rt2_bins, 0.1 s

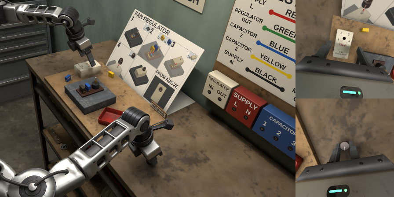R 612 -346 28, 38 1 -93, 4 -100 0, 27. L 607 186 96, 35 5 -93, 14 -99 0, 80. Camera 236 -784 707, 47 63 -61, 85 -51 13

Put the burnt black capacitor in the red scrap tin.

0 128 128 128 128 128 128 215 122 115 137 128 128 128 70
